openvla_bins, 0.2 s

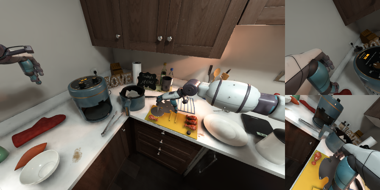R 186 96 736, 3 76 65, -83 -34 44, 119, tips 23 -16 150, 30 134 151, 5 137 151. L -549 -95 499, -13 66 74, 51 69 -52, 49, tips 22 -23 153, 30 -93 154, 6 -93 154. Base. Head 0 36. Camera 1546, 0 -81 -59

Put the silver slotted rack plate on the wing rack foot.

112 121 139 128 128 128 249 128 128 128 128 128 128 128 128 128 128 128 128 128 128 128 105 128 128 128 128 128 128 128 128 128 128 128 128 128 128
